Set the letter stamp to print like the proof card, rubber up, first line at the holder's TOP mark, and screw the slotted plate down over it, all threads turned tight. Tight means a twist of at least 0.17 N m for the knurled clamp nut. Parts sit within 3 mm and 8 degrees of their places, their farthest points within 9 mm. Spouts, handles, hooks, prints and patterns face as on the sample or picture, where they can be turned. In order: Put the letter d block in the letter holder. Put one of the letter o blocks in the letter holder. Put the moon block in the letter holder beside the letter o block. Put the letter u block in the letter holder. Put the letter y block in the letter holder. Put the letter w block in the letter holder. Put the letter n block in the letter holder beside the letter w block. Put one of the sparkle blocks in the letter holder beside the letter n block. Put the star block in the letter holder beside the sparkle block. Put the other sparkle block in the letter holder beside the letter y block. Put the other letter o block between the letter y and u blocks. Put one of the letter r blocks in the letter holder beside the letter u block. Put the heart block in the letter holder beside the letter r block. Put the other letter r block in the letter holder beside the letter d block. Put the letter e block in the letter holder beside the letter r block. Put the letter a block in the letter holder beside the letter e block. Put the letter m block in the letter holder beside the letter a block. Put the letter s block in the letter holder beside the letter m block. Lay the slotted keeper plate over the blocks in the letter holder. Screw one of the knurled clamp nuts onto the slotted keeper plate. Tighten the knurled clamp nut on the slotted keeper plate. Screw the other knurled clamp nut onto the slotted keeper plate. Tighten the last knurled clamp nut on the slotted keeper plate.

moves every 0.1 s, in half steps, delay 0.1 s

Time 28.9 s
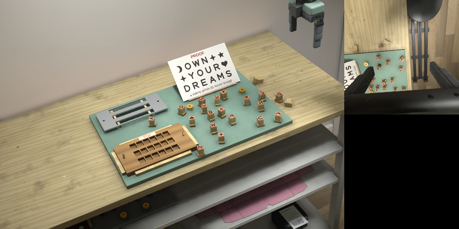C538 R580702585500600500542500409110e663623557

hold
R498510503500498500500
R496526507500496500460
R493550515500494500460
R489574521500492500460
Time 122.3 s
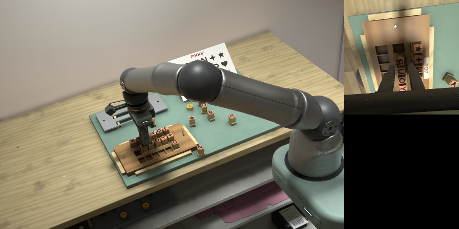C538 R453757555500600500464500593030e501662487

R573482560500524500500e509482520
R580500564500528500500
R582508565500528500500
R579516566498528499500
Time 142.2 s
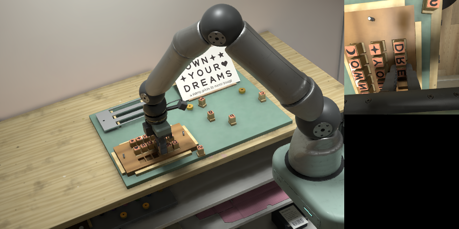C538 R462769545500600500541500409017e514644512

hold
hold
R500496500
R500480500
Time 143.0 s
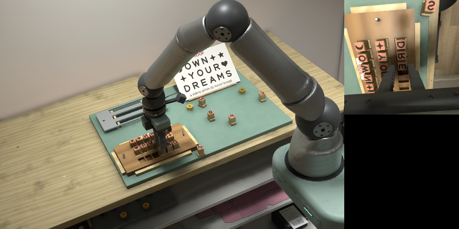C538 R462758547500600500549500413026e522638513

R481448576498436499500
R478482593498432499500
R476512596500430500500e467532558
R476534592500428500500
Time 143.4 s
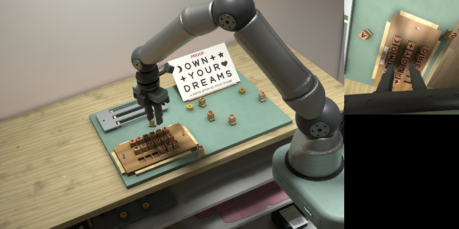C538 R458749564500600500584500445030e519641524

R479544587502430501500
R484548576502444501500
R485546560500460500500
R488536540500478500500
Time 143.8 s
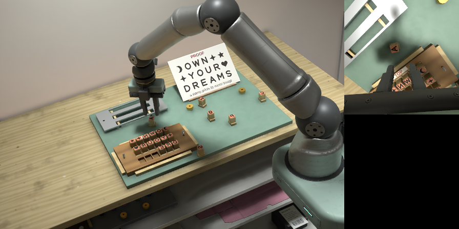C538 R453759581501600500599499489030e512651538

R494524524
R498512511
hold
hold
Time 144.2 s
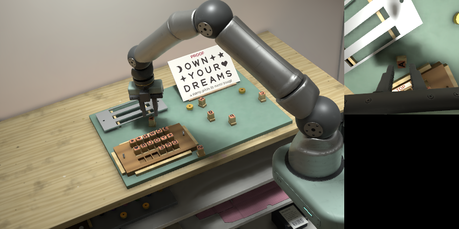C538 R452763586500600500600500495030e511654540

hold
hold
hold
R500512500
R500526500
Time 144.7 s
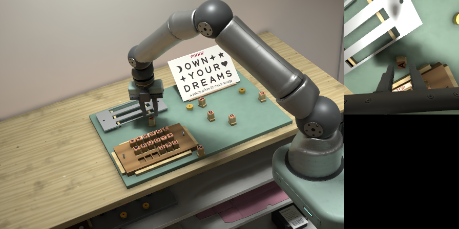C538 R452763586500600500600500495030e510654540

R500532500
R498530499
R500522500
R500512500499500502470
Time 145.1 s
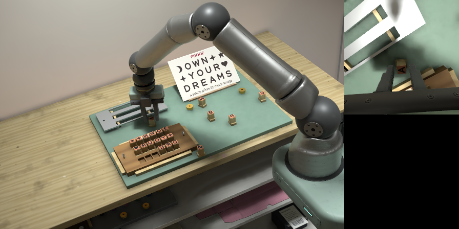C538 R452770586501600500600499495030e508657542

hold
hold
hold
R500498500
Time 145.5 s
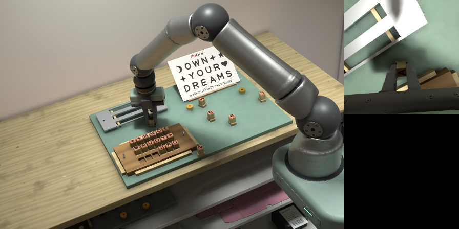C538 R452771586500600500600500495017e508657542

R500480500
R502458494500502500500
R504442469500514500500
R506436439501530498500
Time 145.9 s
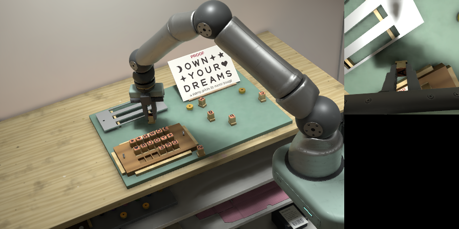C538 R452763583499600499600500490017e512652539

R508452414501550498500
R510478399500566500500e514466421
R511496395500570500500
R511504395498570499500
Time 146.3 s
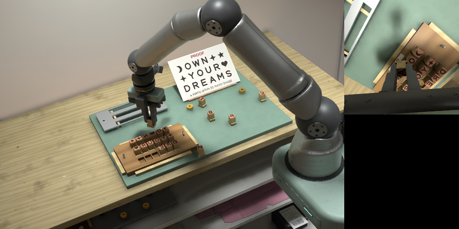C538 R454756562499600500585501448017e516644522

R509508408498572499500
R508510422500570500500
R505510444500556500500
R504508464498540499500
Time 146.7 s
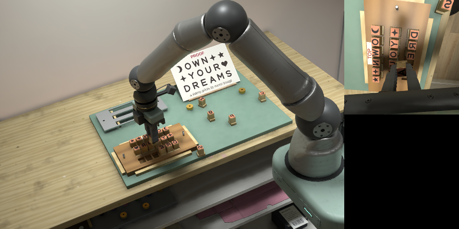C538 R456758545499600500550501413017e517642511

R502504482498520499500
R502500494500506500500
hold
hold
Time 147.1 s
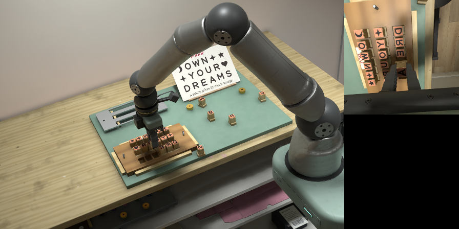C538 R457759543500600500541500409017e517642509

R499516502
R497530501
R497536501
R500532500
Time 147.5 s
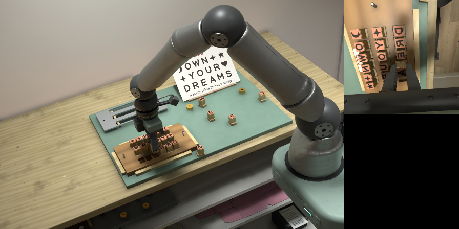C538 R456765543500600500541500409017e514644510

R502528501
R500522500
R500514500
R500506500500500500510
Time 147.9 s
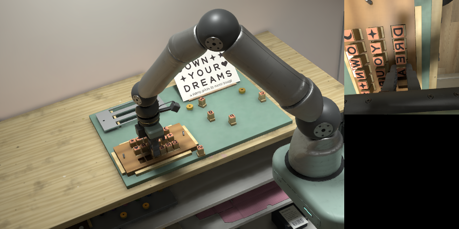C538 R457769543500600500542500409017e512646510

R500502500500500500509
hold
hold
R500496500
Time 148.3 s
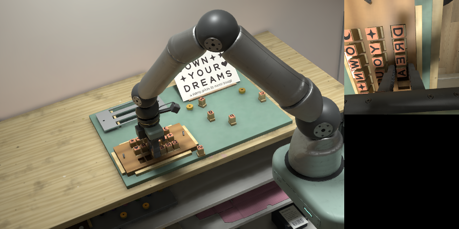C538 R457769543500600500542500409026e512646510

R500480500
R502458501500504500500
R507432512500520500500e531472485
R514414523500538500504
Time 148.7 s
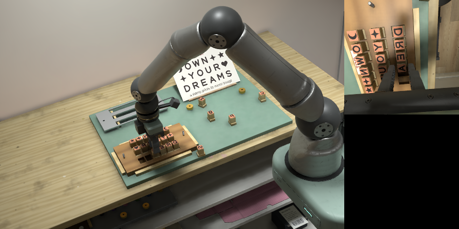C538 R458758545500600500532500405029e516642509

R528418542500560500500
R539432561501580498500
R546452575499586497500
R551468583500586500500
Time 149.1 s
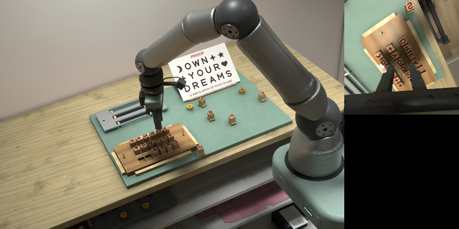C538 R466744559500600500473500404030e524637509

R555486588500588500500
R555500588500588500500
R554514590500588500500
R555522588500588500500e464526522
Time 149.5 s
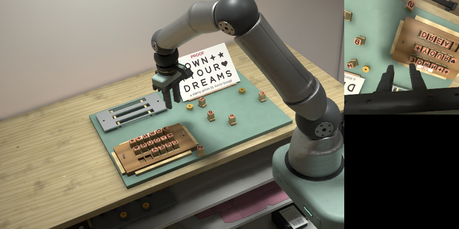C538 R478745579500600500418500442030e522638514

R554530585500588500500
R552536581501586498500
R550544580501586498500
R546550575500586500500
